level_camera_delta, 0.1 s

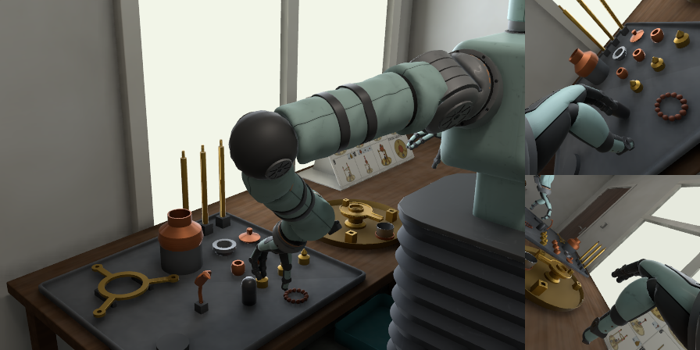R 449 548 1572, -62 78 -12, -77 -63 -14, 81, tips 13 -10 103, 20 89 104, 5 90 105. L 22 615 1026, 0 100 0, 72 0 -70, 50, tips 13 -8 105, 20 -71 106, 5 -70 106. Base. Camera 698, 0 36 93, 100 0 0

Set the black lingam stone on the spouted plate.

R500500500t500500500 L498501498500500500501t500500500i500500500m500500500 B500500500
